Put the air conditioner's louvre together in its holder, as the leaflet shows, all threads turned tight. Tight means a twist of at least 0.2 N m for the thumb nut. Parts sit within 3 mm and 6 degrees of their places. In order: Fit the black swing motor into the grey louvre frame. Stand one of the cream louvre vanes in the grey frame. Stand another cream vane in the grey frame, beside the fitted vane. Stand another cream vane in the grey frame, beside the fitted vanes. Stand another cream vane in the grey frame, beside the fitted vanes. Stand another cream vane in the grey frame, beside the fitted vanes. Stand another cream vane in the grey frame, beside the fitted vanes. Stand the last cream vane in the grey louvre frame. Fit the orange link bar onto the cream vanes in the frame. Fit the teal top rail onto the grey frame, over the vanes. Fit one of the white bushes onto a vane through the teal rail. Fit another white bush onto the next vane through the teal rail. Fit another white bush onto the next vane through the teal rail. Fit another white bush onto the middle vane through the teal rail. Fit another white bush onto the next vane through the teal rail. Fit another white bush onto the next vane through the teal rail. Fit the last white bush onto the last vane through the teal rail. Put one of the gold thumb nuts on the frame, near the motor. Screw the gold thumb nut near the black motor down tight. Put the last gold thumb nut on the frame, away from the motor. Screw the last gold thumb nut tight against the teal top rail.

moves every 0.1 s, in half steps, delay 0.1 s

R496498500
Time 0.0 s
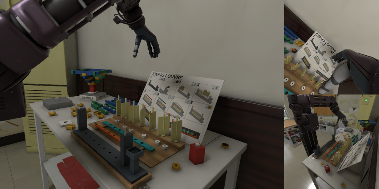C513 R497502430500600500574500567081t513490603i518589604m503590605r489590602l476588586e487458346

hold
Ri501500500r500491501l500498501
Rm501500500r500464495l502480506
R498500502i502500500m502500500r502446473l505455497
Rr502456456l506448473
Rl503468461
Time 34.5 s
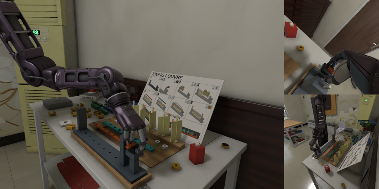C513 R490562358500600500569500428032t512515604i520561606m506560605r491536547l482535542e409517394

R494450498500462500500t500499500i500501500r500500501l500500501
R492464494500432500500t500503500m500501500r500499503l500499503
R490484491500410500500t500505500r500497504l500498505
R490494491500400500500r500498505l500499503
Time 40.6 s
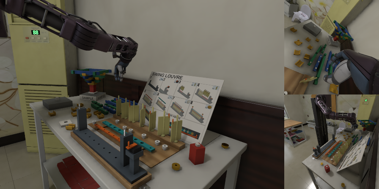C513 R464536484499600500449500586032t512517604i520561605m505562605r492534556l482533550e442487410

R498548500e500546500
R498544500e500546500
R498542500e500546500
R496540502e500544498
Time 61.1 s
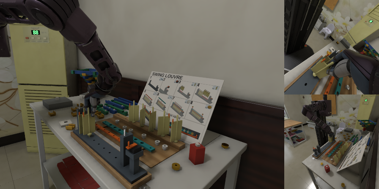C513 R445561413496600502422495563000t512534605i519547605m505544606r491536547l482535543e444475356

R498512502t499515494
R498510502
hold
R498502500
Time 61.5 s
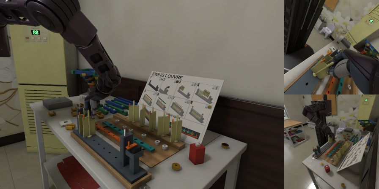C513 R445563413496600502422495563000t512534605i519547605m505545606r491536547l482535543e444476357

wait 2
Rt500514495
Rt500507498i500497499m500496498
Rt500499500i500501500m500501500e498508498
Rt500498500i500503500m500503500
Rt500496500i500505500m500504500
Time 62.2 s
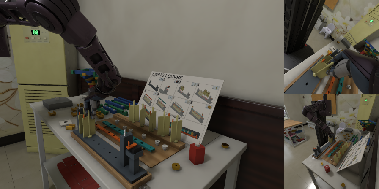C513 R445563413496600502422495563002t512532605i519548605m505546606r491536547l482535543e444476356

Rt500494500i500507500m500507500r500499502l500499502
Ri500504500r500498503
Ri501500500m500503499r500498506l501498505
Rt501499499l500499502
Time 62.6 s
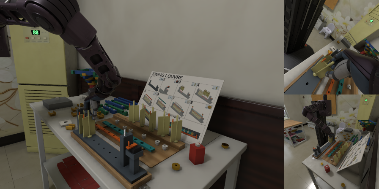C513 R445563412496600502422495563014t512527605i519554605m505552606r491535549l481534545e444477356

Rl501498503
Rt501500500r500500502l501499502
Rr500500502l501500503e498506498
Rl500500501
R500494502r500500501l500500501
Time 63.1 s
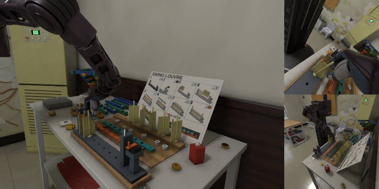C513 R445563413496600502422495563013t513526605i520552605m505552605r491534554l482532549e443477356

R500490502l500500501
R498482502
R498476500
R506464508500504500500
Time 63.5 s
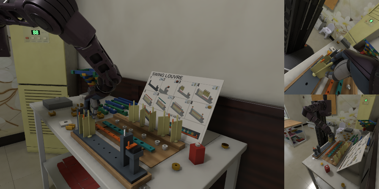C513 R445562413496600502422496563013t513526605i520552605m505552605r491534555l482533550e443477355

R517456521500512500500
R541460547498528498500
R570470574496548498500
R589482593496560498500
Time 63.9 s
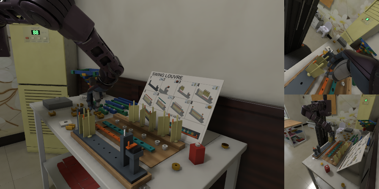C513 R449554416497600502428496569013t513526605i520552605m505552605r491534555l482533550e443475354

R596488602498564498500e530502566
R596492604498566498500e531498578
R598490602498566496500e529496584
R594492600498564496500e523498585
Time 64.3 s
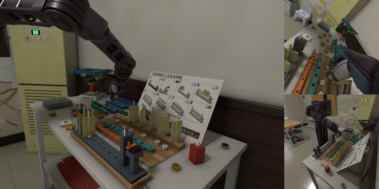C513 R467551435498600501463498593013t513526605i520552605m505552605r491534555l482533550e448475367

R591494595498562496500e519496591
R572500576498550496500
R549504553500534496500
R524510527500518496500
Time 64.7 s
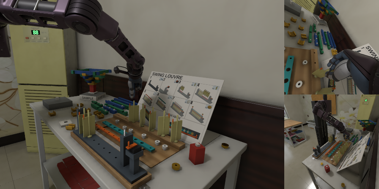C513 R485551453499600500502500600013t513526605i520552605m505552605r491534555l482533550e452474384

R508510508
R500508500500502498500e498514498
hold
hold
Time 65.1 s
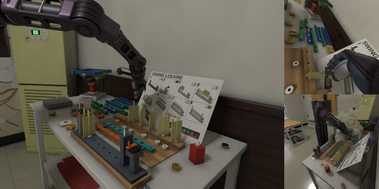C513 R489552457500600500510500599013t513526605i520552605m505552605r491534555l482533550e453476388

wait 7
R496498500
hold
hold
R496502500t500499499i500502500m500501500
R498522500500502500500t500498500m500502501
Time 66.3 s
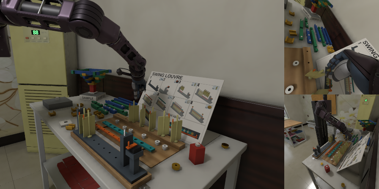C513 R488553457500600500510500599013t513526605i520552605m505552605r491534555l482533550e452477388

R498542500
R498556500500502500500
R500554500
R498536500
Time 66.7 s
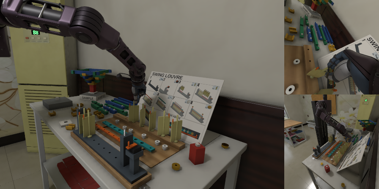C513 R489560456500600500511500599017t512525605i520554605m505554606r491534555l482533550e452482389

hold
hold
hold
hold
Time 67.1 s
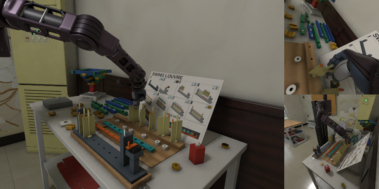C513 R489564456500600500511500599017t512524605i520554605m505554606r491534555l482533550e451486391

R498498498t500506500i500496500m500494499
hold
R498498496t500506500i500495500m500494500
R496498496t500505500i500495500m500495500
R496498496t500505500i500495500m500495500
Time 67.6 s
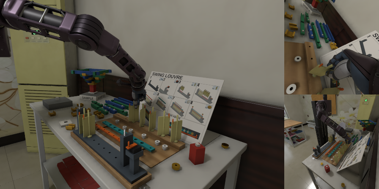C513 R489564456500600500511500599007t513530605i520550605m505548605r491534555l482533550e451486390

R498498496t500506500i500495500m500495500
Rt500501500i499495500m501500500
Rt500507497i499498499m500497498
Rt501513495i498496498m500495497r500500498l500500498
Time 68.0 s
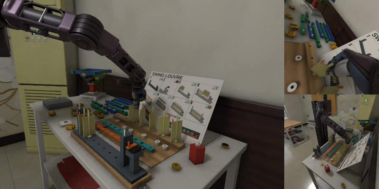C513 R489564455500600500511500599001t513532606i521546606m505545606r491534555l482533550e451486390

R496498500t502518493i498495497m499492496l501500498
R496492500t502516494i498494497r500500497
R496488500i499493497m499492496l501500498
R496480500i499492497r500500498
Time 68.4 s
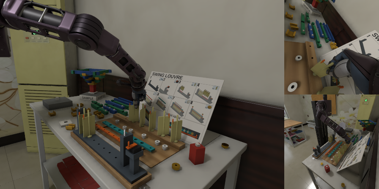C513 R489564455500600500511500599000t513534605i519546605m505545605r492534553l483533548e451485389

R498474500r500500498l500500498
R498468500
R494468498500498500500i498493497r500500498l500500498
R485470483500492500500e502476474
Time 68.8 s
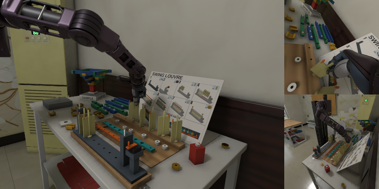C513 R489560455500600500511500599000t513534605i520545605m505545605r492534551l482533546e452482388

R468476464500482500500r500500498l500501498e499476456
R448482435500468500500e490482425
R429490410500454500500e483488409
R418494395500448500500t501515494r500501499l500501499
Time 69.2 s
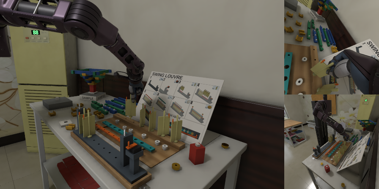C513 R484555449500600500500500600000t513534605i519546605m505545605r492534549l482534544e451478379

R414496391500444502500
R412496391500444502500
R412496391500444502500
R416498395498446502500r500501499
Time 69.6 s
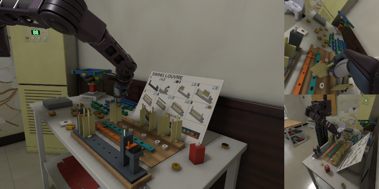C513 R468554428501600500465500594000t513534605i519546605m505545605r492534548l482535543e446476361

R424498403498450502500
R442502428500462500500
R461506454500476502500
R481508477498488502500
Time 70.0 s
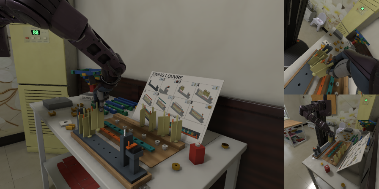C513 R453554409501600500437500577000t513534605i519546605m505545605r492535547l482535543e438475347

R492508492
hold
hold
hold
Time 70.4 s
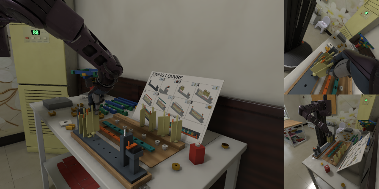C513 R451556406500600500433500574000t513534605i519546605m505545605r492535547l482535543e437475346

R500500502
hold
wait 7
R500500502502498500500
R500500500506494500500
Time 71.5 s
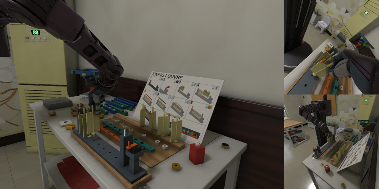C513 R451556406500600500433500574000t513534605i519546605m505545605r492535547l482535543e438475347

R500502498508494500500
R500506498504496500500
R498510500
R498512502
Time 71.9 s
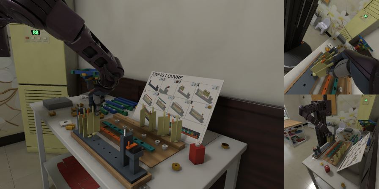C513 R452556406499600503430497572000t513534605i519546605m505545605r492535547l482535543e438475347

R498512502
R498512502
R498510502
R498510502t500515494i499494497m499491495r500501499
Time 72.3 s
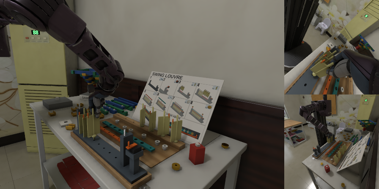C513 R452559406499600503430497572000t513534605i519546605m505545605r492535547l482535543e438476348

R498512500
R498512500
R500512502e507500510
R500510502
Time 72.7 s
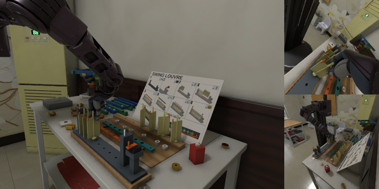C513 R452561406499600503430497572000t512534605i520546605m504545605r492536547l482535543e439477349

R500508502
hold
hold
hold
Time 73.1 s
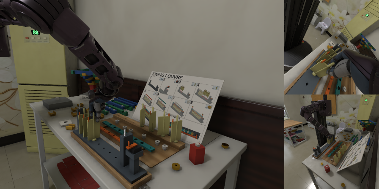C513 R452563406499600503430497572000t512534605i520546605m504545605r492536547l482535543e440477350

Rt500507497i500497499m500496498
Rt500501500i500499500m500499500
Rt500498500i500502500m500502500
Rt500496500i500504500m500504500
Rt500494500i500507500m500506500r500499501l500500501
Ri500506500m501505500r500498505l501498502
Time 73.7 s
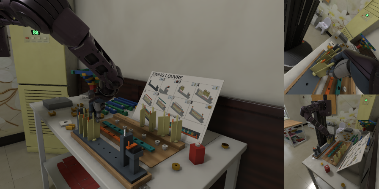C513 R452563406499600503430497572004t512531605i520548605m504547605r492536547l482535543e440477350

Ri500502500r500499504l500499504
Rr500499503l500499503
Rt501500500r500499504
Rl500500501
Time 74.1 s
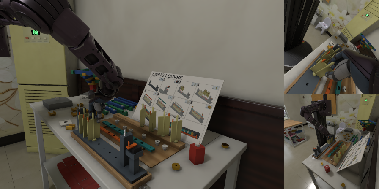C513 R452563406499600503430497572013t512526605i520552605m505552605r492534551l482533546e440477350

Rr500500504l500500501
Rr500500502l500500501
R498496502l501500503
R498490502
